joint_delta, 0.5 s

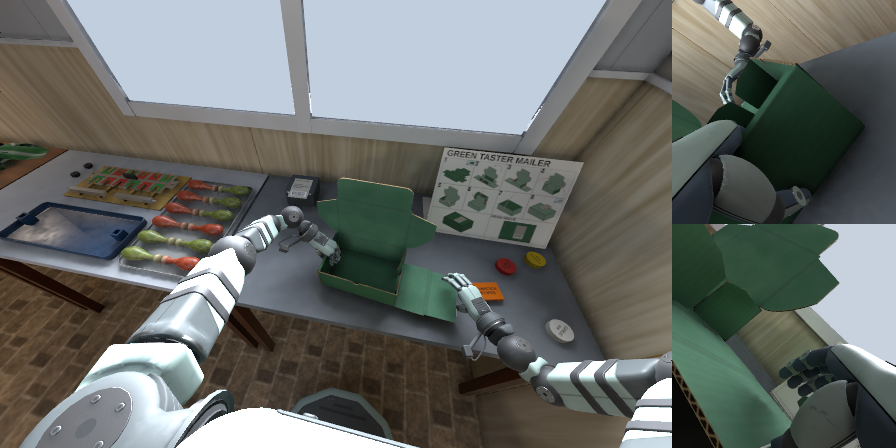R joints 82 51 17 97 -70 13 -100, 493 -249 44, 58 32 -75, 65 37 66, 67, tips 11 -1 104, 18 79 105, 4 78 105, -10 79 102. L joints 73 15 25 25 -61 -63 -69, 532 117 21, -4 -24 -97, 25 94 -25, 4, tips 12 -26 104, 17 -43 105, 4 -42 104, -11 -40 103. Torso joints 765. Base. Camera 130 14 696, 64 14 -76, 21 -98 0

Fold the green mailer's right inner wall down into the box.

R677484486699587610447498t503502501i500500500m500500500r500500500 L556437271524430650602496t502474489i500517492m500505497r502507496 B500500500
